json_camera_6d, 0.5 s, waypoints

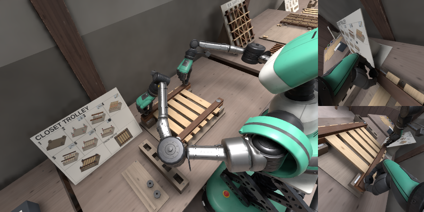R 172 -161 978, 10 67 73, -61 62 -49, 16, tips 15 24 125, 15 67 125, 7 43 74, -10 40 66, -21 39 59. L -74 25 840, 9 67 74, 96 -25 11, 16, tips 15 -24 124, 15 -68 126, 7 -43 74, -10 -40 66, -22 -39 60. Base. Camera 758, -10 -67 -73
{"right": {"position": [0.172, -0.161, 0.978], "rotation": [0.785, 0.403, -0.471, -0.612, 0.621, -0.489], "gripper": 0.016, "thumb": [0.015, 0.024, 0.125], "index": [0.015, 0.067, 0.125], "middle": [0.007, 0.043, 0.074], "ring": [-0.010, 0.040, 0.066], "little": [-0.021, 0.039, 0.059]}, "left": {"position": [-0.074, 0.025, 0.840], "rotation": [-0.258, -0.698, 0.668, 0.962, -0.253, 0.107], "gripper": 0.016, "thumb": [0.015, -0.024, 0.124], "index": [0.015, -0.068, 0.126], "middle": [0.007, -0.043, 0.074], "ring": [-0.010, -0.040, 0.066], "little": [-0.022, -0.039, 0.060]}, "base": [0.000, 0.000, 0.000]}

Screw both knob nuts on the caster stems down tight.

{"right": {"position": [0.172, -0.161, 0.978], "rotation": [0.255, 0.695, -0.672, -0.962, 0.253, -0.104], "gripper": 0.000, "thumb": [0.016, 0.041, 0.120], "index": [0.018, 0.050, 0.120], "middle": [0.007, 0.043, 0.071], "ring": [-0.010, 0.040, 0.063], "little": [-0.021, 0.039, 0.057]}, "left": {"position": [-0.074, 0.025, 0.840], "rotation": [0.363, -0.705, 0.609, 0.926, 0.203, -0.318], "gripper": 0.000, "thumb": [0.017, -0.044, 0.119], "index": [0.018, -0.049, 0.119], "middle": [0.007, -0.043, 0.069], "ring": [-0.010, -0.040, 0.062], "little": [-0.020, -0.039, 0.055]}, "base": [0.000, 0.000, 0.000]}
